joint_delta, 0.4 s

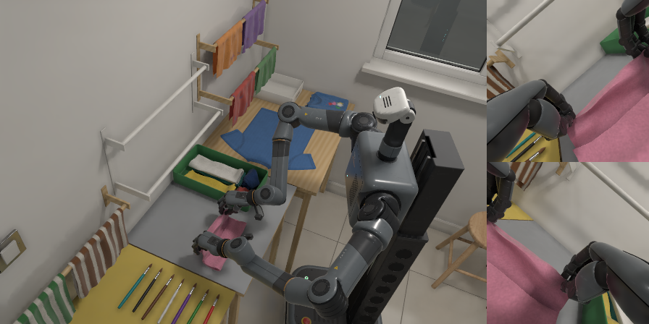R joints 78 37 -108 108 14 -81 125, 576 -10 69, 35 -6 -94, 93 -15 35, 0, tips 17 43 122, 25 59 124, 6 59 125, -13 53 121. L joints 46 69 -77 101 -3 -17 85, 630 175 67, 31 -15 -94, -85 41 -34, 0, tips 17 -50 118, 24 -56 124, 6 -58 125, -13 -51 121. Torso joints 618. Base. Camera 465 1039 1346, 4 -73 -68, -99 -12 7

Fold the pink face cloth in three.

R478461461506409406554500t504526486i499483493m500490496r500501500 L258451737496280550548500t503482490i499516492m500511495r500500500 B500500500
